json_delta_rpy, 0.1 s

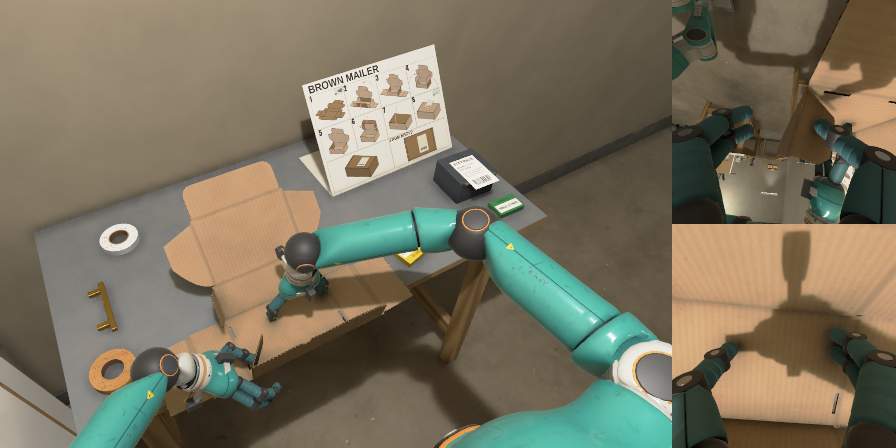R 609 43 19, 23 1 -97, 14 -99 2, 102, tips 0 -61 145, 12 57 147, -12 60 145. L 478 181 47, 0 -67 -74, 100 7 -6, 66, tips 0 42 141, 12 -41 143, -12 -41 143. Base. Camera 46 276 930, 58 -34 -74, -50 -87 1

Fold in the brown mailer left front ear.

{"right": {"grip": 0.78}, "left": {"position": {"x": -1.2, "y": -8.0, "z": -0.5}, "grip": 0.53}}
